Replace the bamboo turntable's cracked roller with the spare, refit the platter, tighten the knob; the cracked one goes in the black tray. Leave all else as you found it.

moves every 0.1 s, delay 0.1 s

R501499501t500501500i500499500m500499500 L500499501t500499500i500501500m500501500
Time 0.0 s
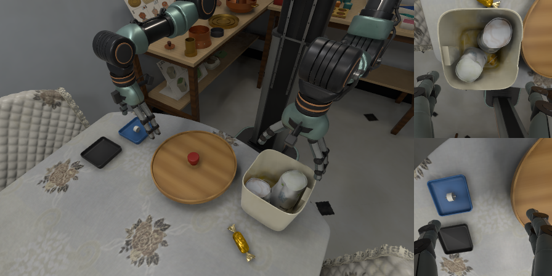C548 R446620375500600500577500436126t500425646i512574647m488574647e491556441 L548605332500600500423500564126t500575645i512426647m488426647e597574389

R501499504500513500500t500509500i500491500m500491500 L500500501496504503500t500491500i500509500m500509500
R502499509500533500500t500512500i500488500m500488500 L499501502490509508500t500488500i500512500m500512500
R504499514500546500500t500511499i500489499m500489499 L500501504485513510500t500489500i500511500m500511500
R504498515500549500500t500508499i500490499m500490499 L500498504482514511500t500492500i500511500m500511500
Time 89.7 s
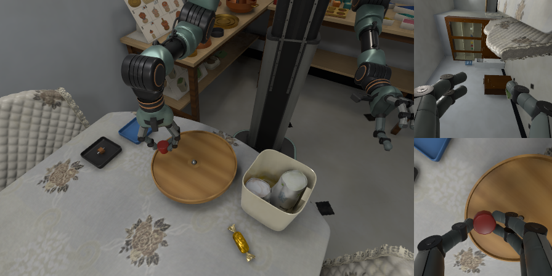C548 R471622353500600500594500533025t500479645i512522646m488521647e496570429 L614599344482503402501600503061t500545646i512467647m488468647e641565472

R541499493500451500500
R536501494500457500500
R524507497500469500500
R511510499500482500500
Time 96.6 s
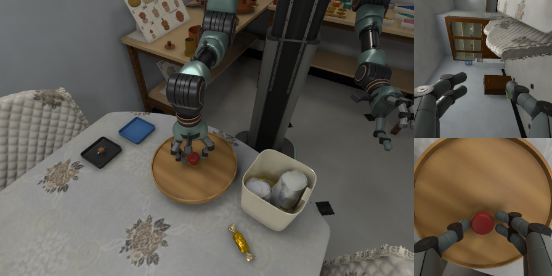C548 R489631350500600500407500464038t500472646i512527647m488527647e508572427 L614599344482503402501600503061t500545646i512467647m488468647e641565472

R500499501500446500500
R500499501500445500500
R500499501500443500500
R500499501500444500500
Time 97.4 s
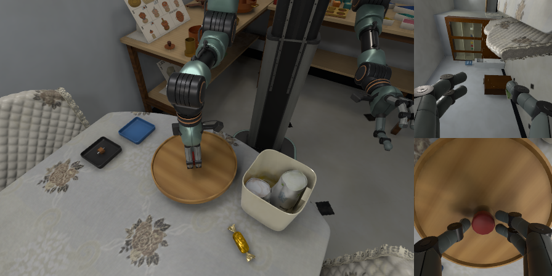C548 R489631350500600500533500406038t500472646i512527647m488527647e508572427 L614599344482503402501600503061t500545646i512467647m488468647e641565472

R500499501500444500500
R500499501500445500500
R500499501500444500500
R500499501500445500500
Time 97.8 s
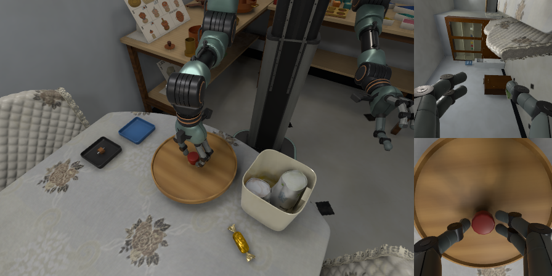C548 R489631350500600500592500460038t500472646i512527647m488527647e508572427 L614599344482503402501600503061t500545646i512467647m488468647e641565472

R500499501500445500500
R500499501500445500500
R500499501500445500500
R501499501500444500500
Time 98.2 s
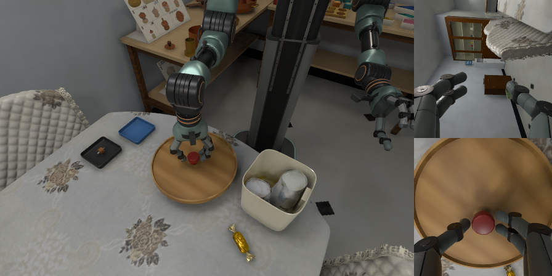C548 R489631350500600500592500540038t500472646i512527647m488527647e508572427 L614599344482503402501600503061t500545646i512467647m488468647e641565472

R501499500500445500500
R500499500500448500500
R500499501500468500500
R500499501500488500500
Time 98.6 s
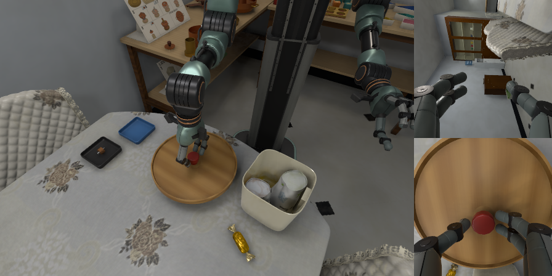C548 R489631350500600500544499590038t500472646i512527647m488527647e508572427 L614599343482503402501600503061t500545646i512467647m488468647e641565472

hold
hold
R501499501499501500500t500505500i500496500m500495500
Rt500506500i500495500m500494500
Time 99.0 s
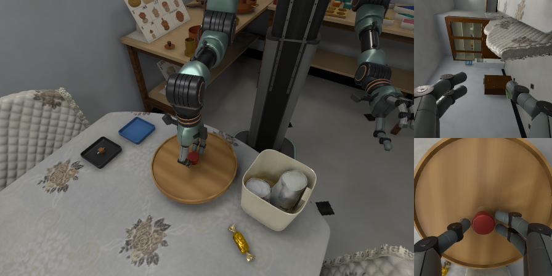C548 R489631350500600500544500590033t500474646i512525647m488525647e508572427 L614599343482503402501600503061t500545646i512467647m488468647e641565472

R500500501500501500500t500506500i500495500m500494500
Rt500501500i500495500m500494500
R500499501500502500500i500498500m500499499
R500500501500506500500t500511496i500493498m500492497
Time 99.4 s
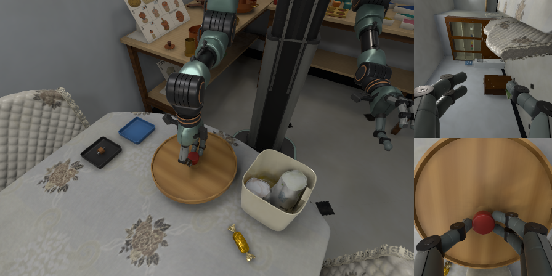C548 R489631350500600500545500589029t500475646i512522647m488521647e508572427 L614599344482503402501600503061t500545646i512467647m488468647e641565472

R500500501500524500500t500522492i500487496m500486495
R500499501500544500500t500528488i500481493m500480493
R501499501500555500500
R501499501500556500500i500481493m500480493
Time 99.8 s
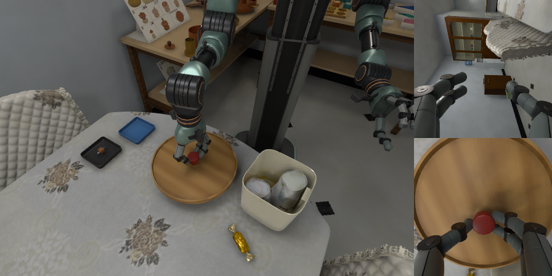C548 R489631350500600500585500553025t500478645i512521646m488520646e508572427 L614599343482503402501600503061t500545646i512467647m488468647e641565472

R501499501500557500500
R501499501500556500500
R501499501500557500500
R501499501500555500500
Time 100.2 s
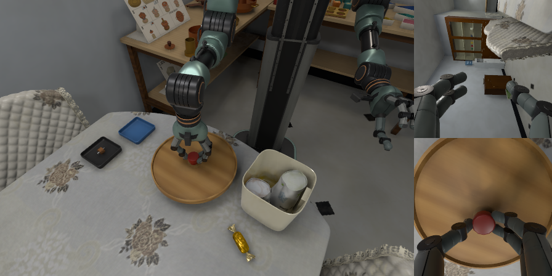C548 R488631350500600500596500472025t500478645i512521646m488520646e508572427 L614599344482503402501600503061t500545646i512467647m488468647e641565472

R501499500500557500500
R501499500500557500500
R501499500500557500500
R501499500500556500500
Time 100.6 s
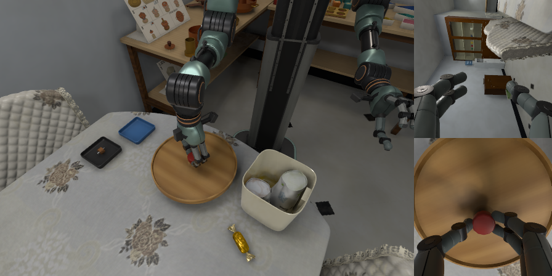C548 R489631350500600500544500410025t500478645i512521646m488520646e508572427 L614599344482503402501600503061t500545646i512467647m488468647e641565472

R501499500500557500500
R501499500500557500500
R500499500500556500500
R500499500500556500500
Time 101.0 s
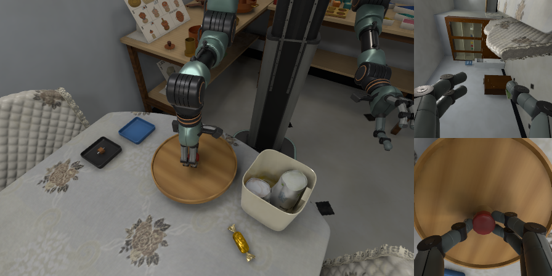C548 R489631350500600500462500407025t500478645i512521646m488520646e508572427 L614599344482503402501600503061t500545646i512467647m488468647e641565472

R500499500500556501500
R500499500500556501500
R500499500500557500500
R500499500499556500500
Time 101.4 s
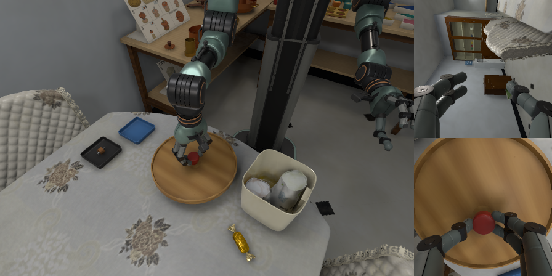C548 R489631350500600500406500465025t500478645i512521646m488520646e508572427 L614599344482503402501600503061t500545646i512467647m488468647e641565472

R499498500500557500500
R499498500500556500500
R499499500500556500500
R499498501500556500500
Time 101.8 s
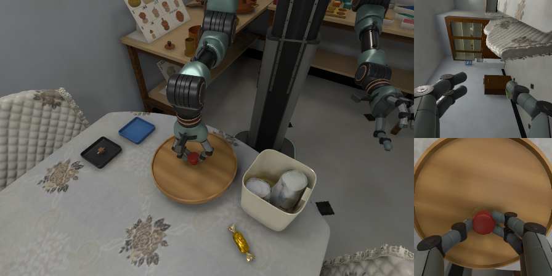C548 R489631350500600500411500546025t500478645i512521646m488520646e508572427 L614599343482503402501600503061t500545646i512467647m488468647e641565472

R499498501500556500500
R499499501500557501500
R500498501500557501500
R500498501500553500500
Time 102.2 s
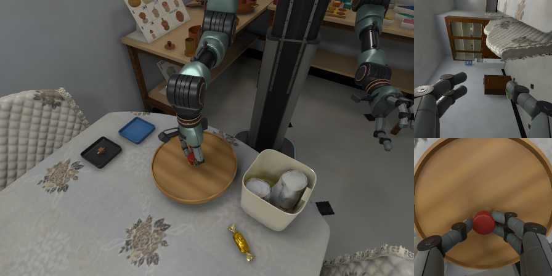C548 R489631350500600500475500597025t500478645i512521646m488520646e508572427 L614599343482503402501600503061t500545646i512467647m488468647e641565472

R500498501500533500500
R500498501500512500500
hold
hold
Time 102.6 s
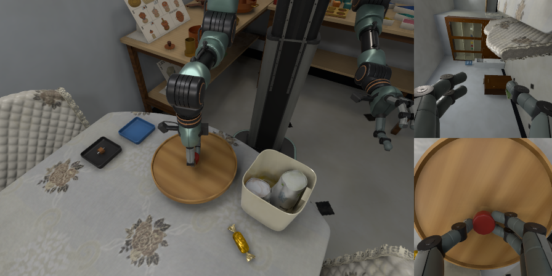C548 R489631350500600500504500600025t500478645i512521646m488520646e508572427 L614599343482503402501600503061t500545646i512467647m488468647e641565472

hold
hold
R500498502
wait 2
Rt500513496i500490497m500490497
R500498502500498500500t500499500i500499500m500499500
R500498502500494500500t500499500i500501500m500501500
R500499502500488500500t500498500i500503500m500503500
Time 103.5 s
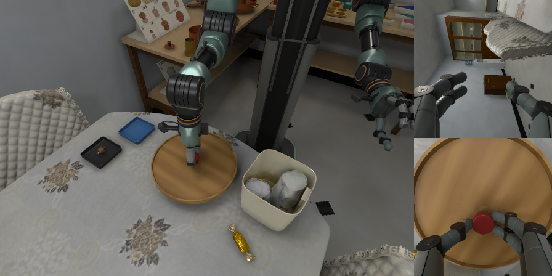C548 R489631350500600500500500600029t500475646i512521647m488521647e508572427 L614599344482503402501600503061t500545646i512467647m488468647e641565472

R500499501499472500500t500498500i500504500m500504500
R500499501499454500500t500497499i500505500m500505500
R501499501500446500500t500497499
R501499501500445500500t500498500
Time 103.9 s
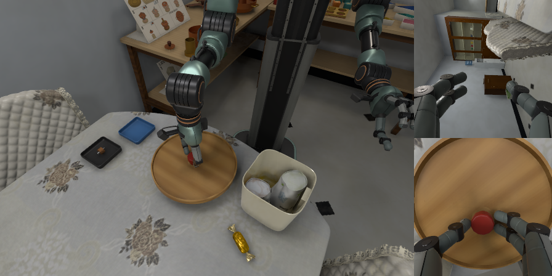C548 R489631350500600500444500583037t500472645i512526647m488526647e508572427 L614599344482503402501600503061t500545646i512467647m488468647e641565472

R500499500500445500500
R500499501500444500500
R500499501500444500500t500501500
R501499501499444500500
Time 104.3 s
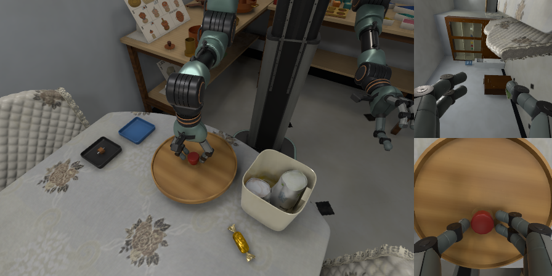C548 R489631350500600500401500517038t500471646i512527647m488527647e508572427 L614599343482503402501600503061t500545646i512467647m488468647e641565472

R501499500499444500500
R500499501500444500500
R500499501500445500500
R500499501500445500500
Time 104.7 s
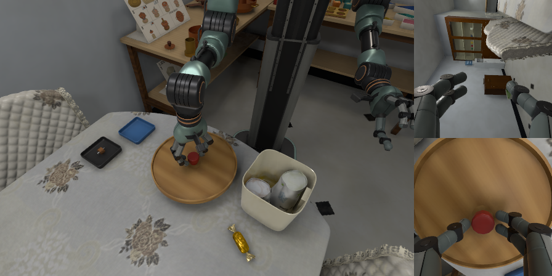C548 R489631350500600500421500439038t500472646i512527647m488527647e508572427 L614599344482503402501600503061t500545646i512467647m488468647e641565472

R500499501500444500500
R500499501500444500500
R500499501500445500500
R500499500500445500500
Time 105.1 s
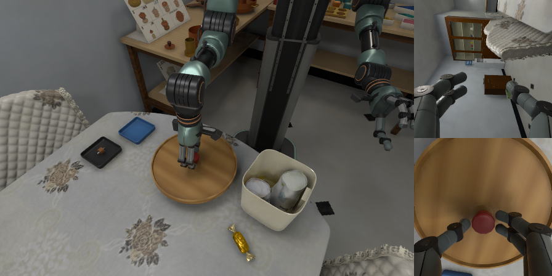C548 R489631350500600500491500400038t500472646i512527647m488527647e508572427 L614599344482503402501600503061t500545646i512467647m488468647e641565472

R501499500500444500500
R501499501500444500500
R500499501500444500500
R500499501500445500500
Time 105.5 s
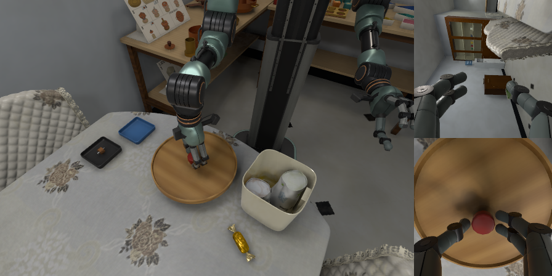C548 R489631350500600500568500426038t500472646i512527647m488527647e508572427 L614599344482503402501600503061t500545646i512467647m488468647e641565472

R500499501500445500500
R501499501500444500500
R501499501500445500500
R500499501500444500500
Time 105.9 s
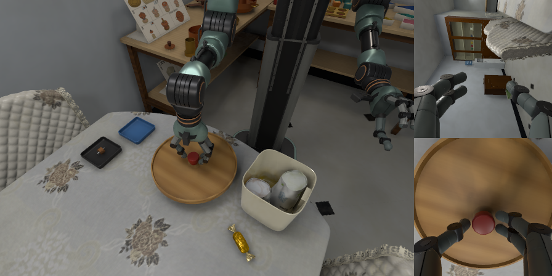C548 R489631350500600500600500499038t500472646i512527647m488527647e508572427 L614599344482503402501600503061t500545646i512467647m488468647e641565472

R500499501500445500500
R500499500500444500500
R501499500500444500500
R501499501500448500500
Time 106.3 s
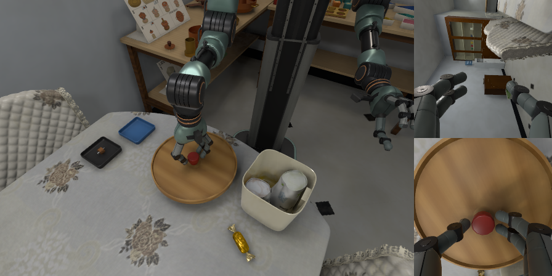C548 R489631350500600500569500572038t500472646i512527647m488527647e508572427 L614599344482503402501600503061t500545646i512467647m488468647e641565472

R500499501500467500500
R500499501500488500500
hold
hold
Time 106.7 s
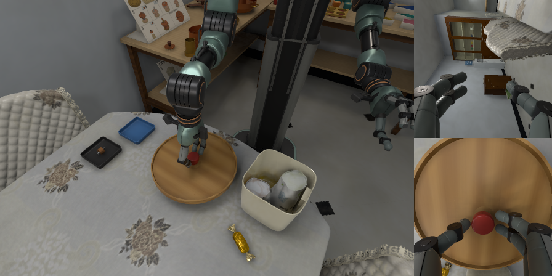C548 R489631350500600500545500589038t500472646i512527647m488527647e508572427 L614599344482503402501600503061t500545646i512467647m488468647e641565472

hold
hold
hold
R501500501
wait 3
R500499500t500505500i500495500m500495500
hold
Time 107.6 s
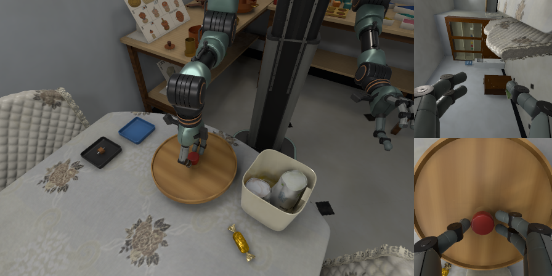C548 R489631350500600500545500589037t500472646i512527647m488527647e509572427 L614599344482503402501600503061t500545646i512467647m488468647e641565472

Rt500505500i500495500m500495500
Rt500501500i500495500m500494500
R500499501500502500500i500495500m500494500
R500499501499506500500t500510497i500493498m500493498
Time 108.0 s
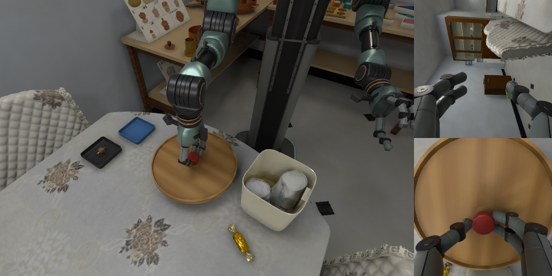C548 R489631350500600500546500589029t500475646i512521647m488521647e508572427 L614599344482503402501600503061t500545646i512467647m488468647e641565472

R500500501499525500500t500521492i500487495m500487495
R500500501500544500500t500528488i500482493m500481492
R500499501500554500500
R501499501500556500500i500481493m500481492
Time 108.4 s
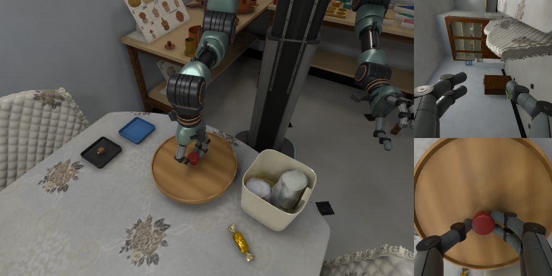C548 R489631350500600500586500552025t500478645i512520646m488520647e508572427 L614599343482503402501600503061t500545646i512467647m488468647e641565472

R501499501500556500500
R501499501500556500500
R501499501500556500500
R501499501500557500500
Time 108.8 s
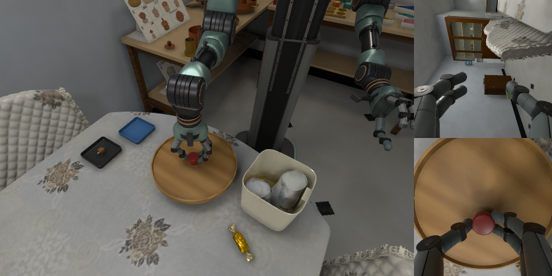C548 R489631350500600500598500483025t500478645i512520646m488520646e508572427 L614599344482503402501600503061t500545646i512467647m488468647e641565472

R501499500500557500500
R501499500499556500500
R501499500499557500500
R500499500500557500500
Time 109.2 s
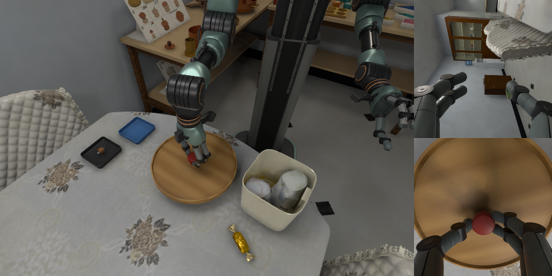C548 R489631350500600500553500415025t500477645i512520646m488520646e508572427 L614599344482503402501600503061t500545646i512467647m488468647e641565472

R500499500500556500500
R500499500500557500500
R500498500500556500500
R500498500500557500500
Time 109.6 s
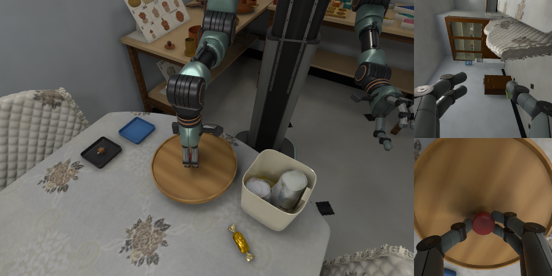C548 R489631350500600500473501404025t500477645i512520646m488520646e508572427 L614599344482503402501600503061t500545646i512467647m488468647e641565472

R500499500500557501500
R500498500500557501500
R500498500499557500500
R500498501499556500500
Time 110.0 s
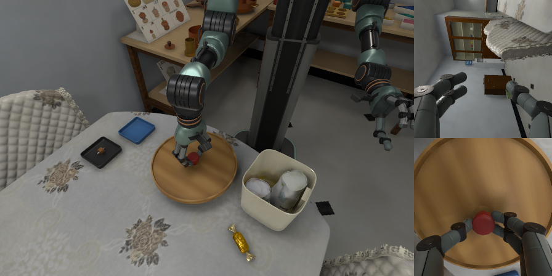C548 R489631350500600500411500455025t500477645i512520646m488520646e508572427 L614599344482503402501600503061t500545646i512467647m488468647e641565472

R500498501500556500500
R500498501500556500500
R500498501500557500500
R500498501500557500500
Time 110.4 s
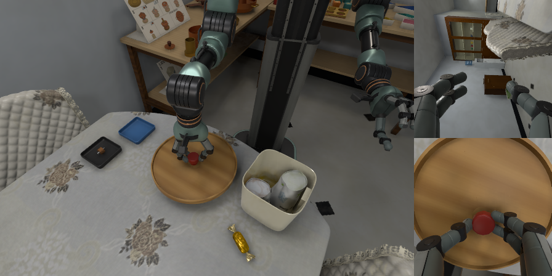C548 R489631350500600500407500536025t500478645i512520646m488520646e508572427 L614599343482503402501600503061t500545646i512467647m488468647e641565472

R500498501500557500500
R500498501500556500500
R500498501500556500500
R500498501500553500500
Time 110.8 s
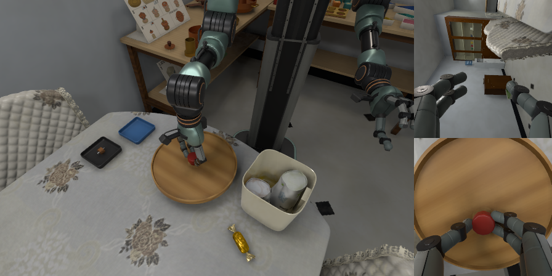C548 R489631350500600500473500596025t500478645i512520646m488520646e508572427 L614599343482503402501600503061t500545646i512467647m488468647e641565472

R500498501500534500500
hold
hold
hold
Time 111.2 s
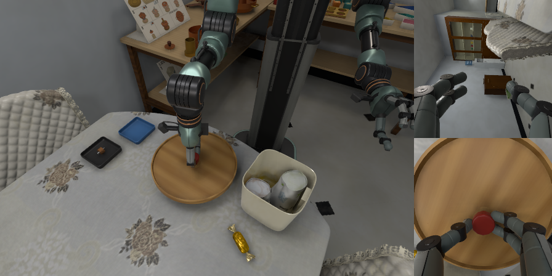C548 R489631350500600500503500600025t500478645i512520646m488520646e508572427 L614599343482503402501600503061t500545646i512467647m488468647e641565472

R501498501500500500500
Rt500520492i500486495m500485495
R500498501500499500500t500507498i500495499m500495499
R500498501500498500500t500499500i500501500m500501500
R500499501500494500500t500498500i500502500m500502500
R500499501500488500500t500497500i500503500m500503500
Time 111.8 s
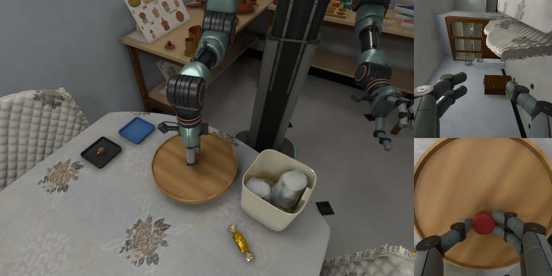C548 R489631350500600500501500600029t500476646i512522647m488522647e508572427 L614599344482503402501600503061t500545646i512467647m488468647e641565472

R500499501500472500500t500496500i500504500m500504500
R500499501500456500500
R500500501500448500500t500499500i500503500m500503500
R501500501500446500500
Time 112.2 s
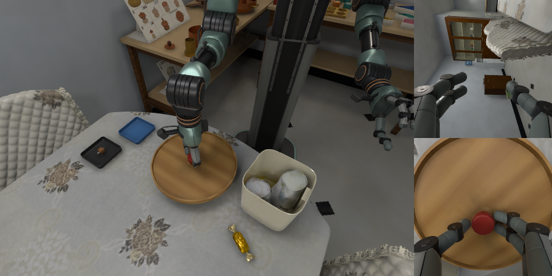C548 R489631350500600500453500588037t500472646i512525647m488525647e508572427 L614599344482503402501600503061t500545646i512467647m488468647e641565472

R501499501500446500500
R501499501500446500500
R500499501500445500500
R500499501500446500500
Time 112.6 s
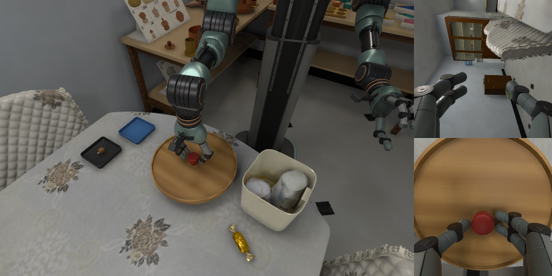C548 R489631350500600500404500527038t500472646i512527647m488527647e508572427 L614599344482503402501600503061t500545646i512467647m488468647e641565472

R500499501500447500500
R501499501500446500500
R501499501500446499500
R500499501500450499500
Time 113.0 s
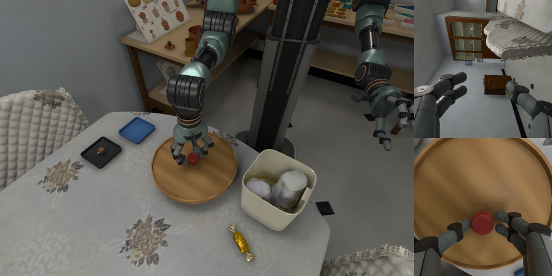C548 R489631350500600500413500451038t500472646i512527647m488527647e508572427 L614599344482503402501600503061t500545646i512467647m488468647e641565472

R500499500500468500500
R500499500500489500500
R500499501500498500500
hold
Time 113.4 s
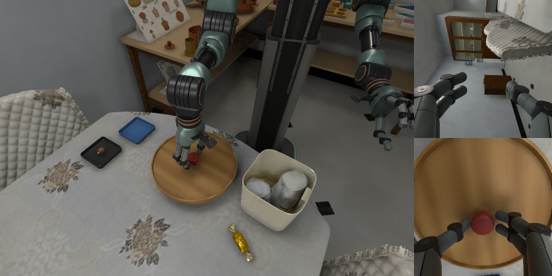C548 R489631350500600500438501422038t500472646i512527647m488527647e508572427 L614599344482503402501600503061t500545646i512467647m488468647e641565472

hold
Rt500505500i500495500m500495500
R501499501i500494500m500494500
R501499501499501500500t500505500i500494500m500494500
Rt500500499i500494500m500494500
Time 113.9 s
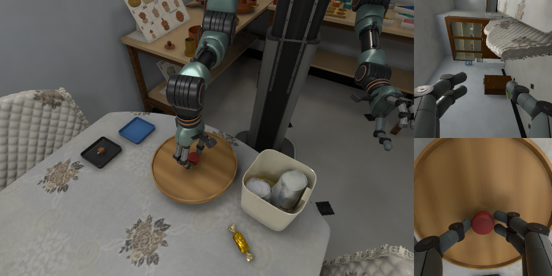C548 R489631350500600500438500422030t500475646i512522647m488522647e508572427 L614599344482503402501600503061t500545646i512467647m488468647e641565472

R500499501500502500500t500502499i500499499m500498499
R500499501500505500500t500512496i500492497m500492497
R500499501500521500500t500522492i500486494m500485494
R500499501500539500500t500527488i500481492m500480492
